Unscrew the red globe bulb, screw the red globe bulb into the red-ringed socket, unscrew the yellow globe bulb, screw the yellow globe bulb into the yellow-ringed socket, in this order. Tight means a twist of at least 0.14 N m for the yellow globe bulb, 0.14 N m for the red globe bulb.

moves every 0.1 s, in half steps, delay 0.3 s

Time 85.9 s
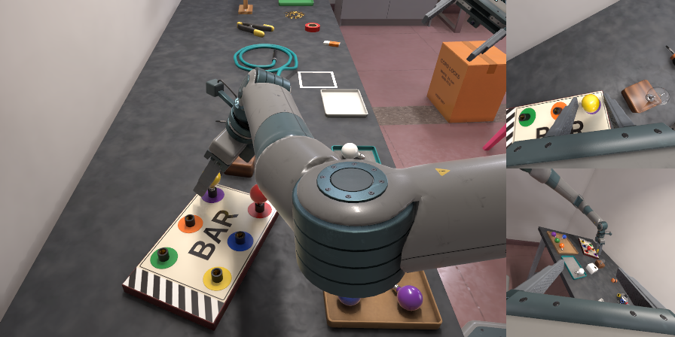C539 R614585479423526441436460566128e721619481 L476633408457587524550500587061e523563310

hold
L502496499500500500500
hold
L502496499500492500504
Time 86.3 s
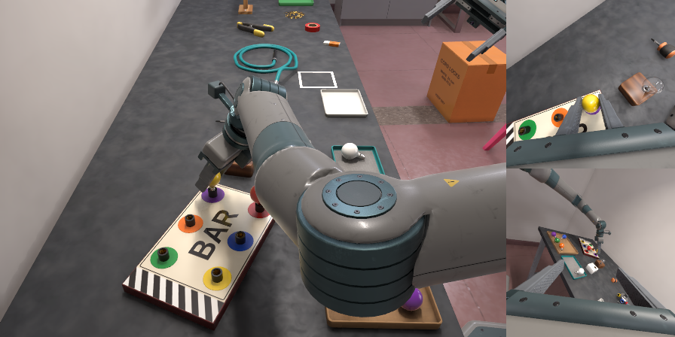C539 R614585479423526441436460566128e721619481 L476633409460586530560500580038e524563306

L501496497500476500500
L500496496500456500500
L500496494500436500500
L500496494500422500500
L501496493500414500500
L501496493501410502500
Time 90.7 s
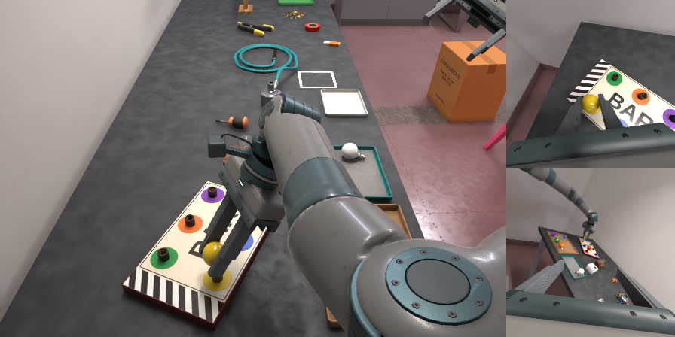C539 R614585479423526441436460566128e721619481 L481630353454587481461500592038e530559283

L502514499
L502512499
L502510499
L502508499
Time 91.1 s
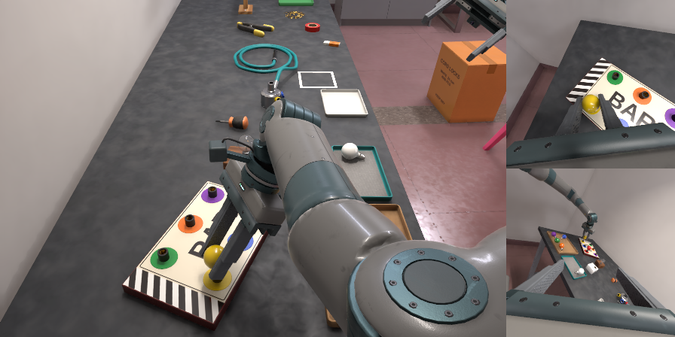C539 R614585479423526441436460566128e721619481 L482632353454587481461500592038e530560283

hold
hold
hold
L503502501500516500500
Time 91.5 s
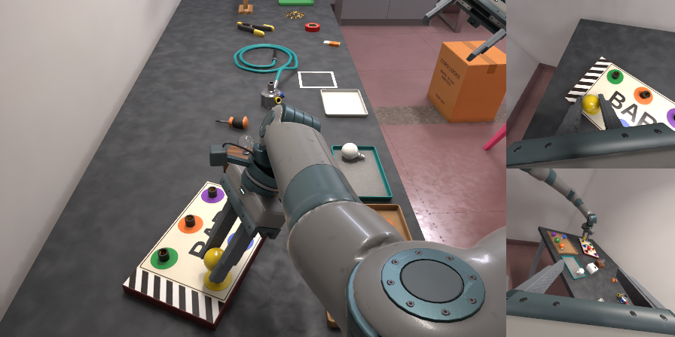C539 R614585479423526441436460566128e721619481 L482633353454586481461500592038e530560283

L501502502500532500500
L501502504500556500500
R502498499 L502502506500574500500
L502502506500584500500
L502502506499590498500
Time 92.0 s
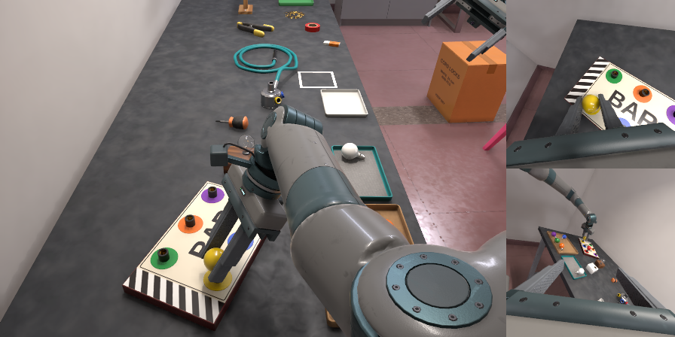C539 R614585479423526441436460566128e721619481 L481633353452586484467500594038e530560281

L505500507497590499500
L505500507498590501500
L504498505498578501500
L505498502498564501500
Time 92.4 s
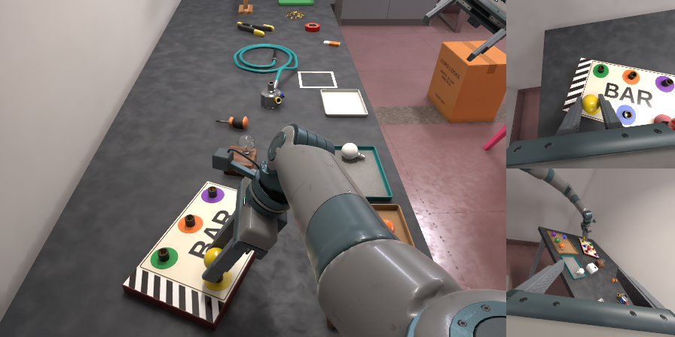C539 R614585479423526441436460566128e721619481 L481633354450586505509499600038e536557270

L503498501498542501500
hold
L502498499
hold
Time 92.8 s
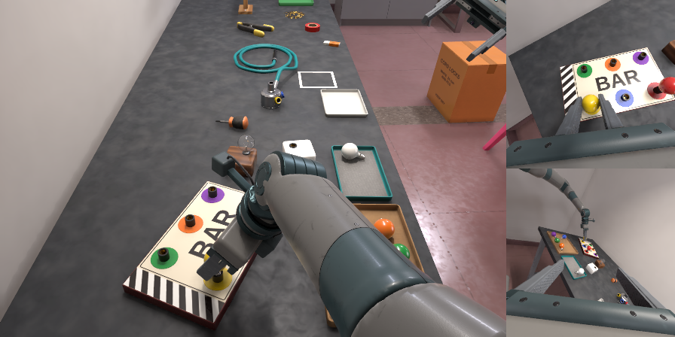C539 R614585479423526441436460566128e721619481 L482634355458587526552500586038e541554261

hold
hold
L501498497501500502523
hold
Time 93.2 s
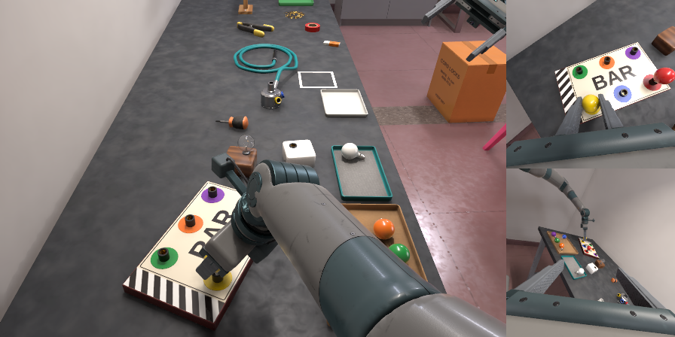C539 R614585479423526441436460566128e721619481 L482634355460587530560500580038e542554260

hold
L503496501
L503496501497488499500
L504496499497468497500
L502498495495440493500
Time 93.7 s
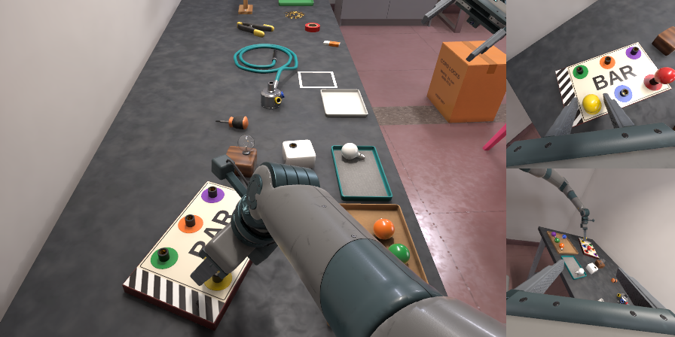C539 R614585479423526441436460566128e721619481 L482634355460586530560500580061e543553259

L501498493496412491500
L501498491497390488500
L503498490499378487500e444524602
L504498490499374487500e447520608
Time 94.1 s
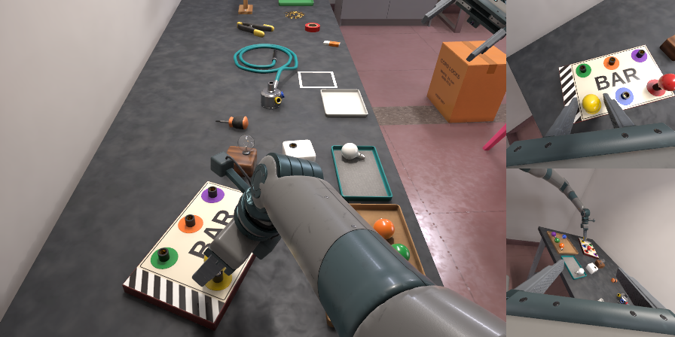C539 R614585479423526441436460566128e721619481 L482634355458588523548500588061e541554262

L507496491501374487500e452512606
L508496493503374486500e460512598
L509494494506374487500
L511496496509374490500
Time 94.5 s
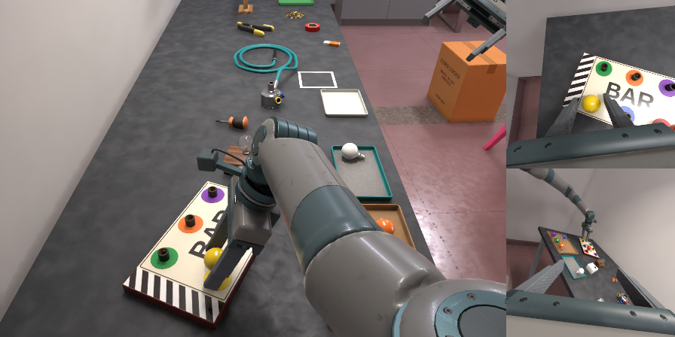C539 R614585479423526441436460566128e721619481 L482634353459591495486499599061e533558276

L512496497511374491500
L513498499513374495500
L512498502514376497500
L510498503514376498500
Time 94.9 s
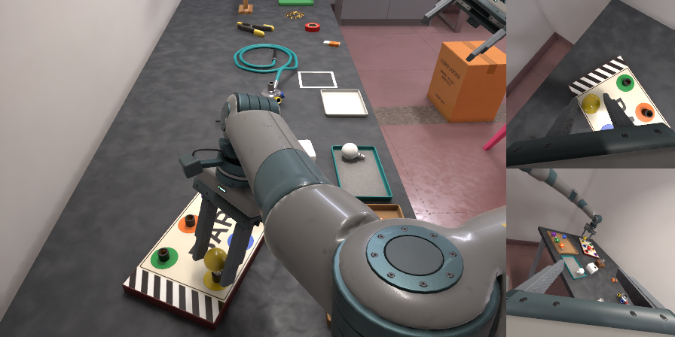C539 R614585479423526441436460566128e721619481 L482634352478594475425500566061e527560290

L508498503516376502500
L508498503515374505500
L505498502514374507500
L504498505513374510500
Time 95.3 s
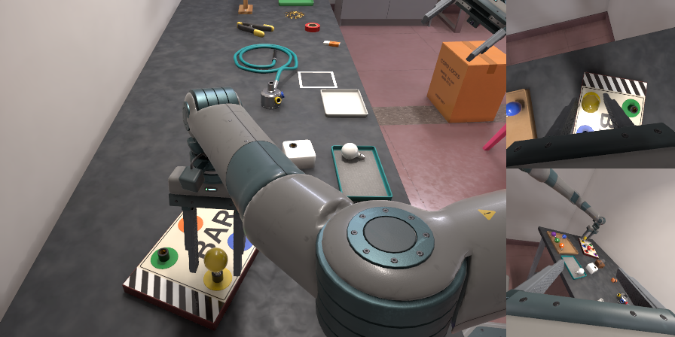C539 R614585479423526441436460566128e721619481 L484634352499597475400500502061e526562295

L503498503511374511500e508492471
L501496504510374513500
L501496504508374514500
L501498502506374515500
